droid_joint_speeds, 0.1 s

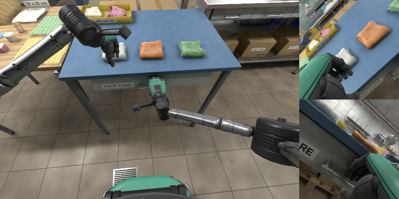R joints 47 28 -80 84 -36 -54 101, 593 -64 713, 58 3 -81, 81 3 58, 26, tips 15 27 124, 21 67 125, 4 67 125, -13 68 121, -28 70 109. L joints 65 36 -55 104 38 -78 45, 580 89 920, 6 -1 -100, -98 16 -6, 37, tips 15 -21 124, 21 -73 125, 4 -73 125, -13 -73 122, -28 -75 109. Torso joints 226. Base. Head -5 47. Camera 136 -13 1266, 57 -5 -82, -8 -100 1

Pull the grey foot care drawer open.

[0.00, 0.00, -0.01, 0.00, -0.01, -0.01, -0.02, 0.75, 0.000, 0.013, 0.004, 0.000, 0.000, 0.000, 0.000, -0.011, 0.000, 0.000, -0.010, 0.000, -0.001, -0.018, 0.000, 0.00, 0.00, 0.00, 0.00, 0.00, 0.00, 0.00, 0.61, 0.000, 0.000, 0.000, 0.000, 0.000, 0.000, 0.000, 0.000, 0.000, 0.000, 0.000, 0.000, 0.000, 0.000, 0.000, 0.000, 0.000, 0.000, 0.00, 0.00, 0.00]
